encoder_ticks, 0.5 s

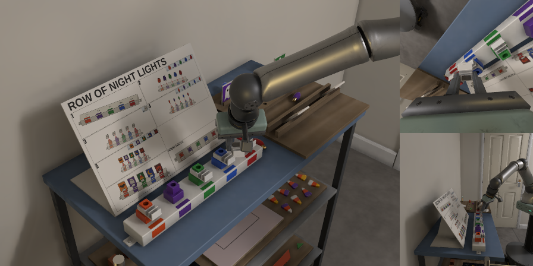R joints -19 47 0 69 -24 64 -85, 681 133 984, 15 -34 -93, 91 42 -1, 28. Torso joints 537. Base. Camera 493 1015 1703, 24 -76 -61, -95 -30 0
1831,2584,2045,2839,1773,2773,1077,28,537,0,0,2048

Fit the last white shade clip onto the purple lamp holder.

1794,2741,2106,2546,1714,2799,841,22,537,0,0,2048
